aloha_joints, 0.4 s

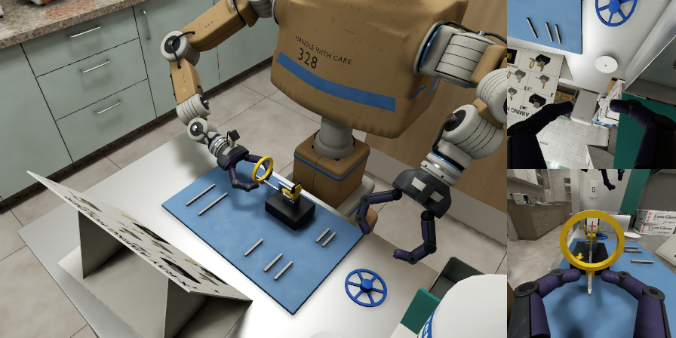R joints 54 39 -96 96 -4 25 137, 339 0 59, 1 98 -20, 100 0 2, 26, tips 0 -23 130, 0 20 131. L joints 120 74 -104 133 -66 -15 70, 436 347 219, 66 -14 -74, -11 95 -28, 49, tips 0 33 130, 0 -33 130. Torso joints 518. Base. Camera 864 452 768, -53 -49 -69, -68 74 0
[2.103, 1.291, -1.812, 2.321, -1.154, -0.262, 1.225, 0.39, 0.000, 0.033, 0.130, 0.000, -0.033, 0.130, 0.947, 0.676, -1.669, 1.674, -0.078, 0.440, 2.389, 0.21, 0.000, -0.023, 0.130, 0.000, 0.020, 0.131, 0.518, 0.000, 0.000, 0.000]

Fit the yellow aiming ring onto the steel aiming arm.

[2.103, 1.291, -1.812, 2.321, -1.155, -0.262, 1.226, 0.39, 0.000, 0.033, 0.130, 0.000, -0.032, 0.130, 0.948, 0.686, -1.669, 1.680, -0.079, 0.445, 2.389, 0.21, 0.000, -0.022, 0.130, 0.000, 0.021, 0.131, 0.518, 0.000, 0.000, 0.000]
